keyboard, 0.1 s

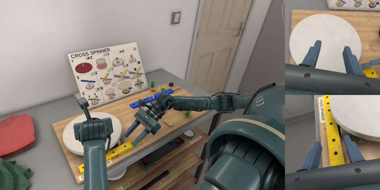R -30 536 505, -67 57 -48, -58 0 81, 48. L -163 447 481, -25 59 77, 95 0 31, 47. Base. Camera 588, 2 54 84, 100 -3 0

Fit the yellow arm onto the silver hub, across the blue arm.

R> a4 f7 s2
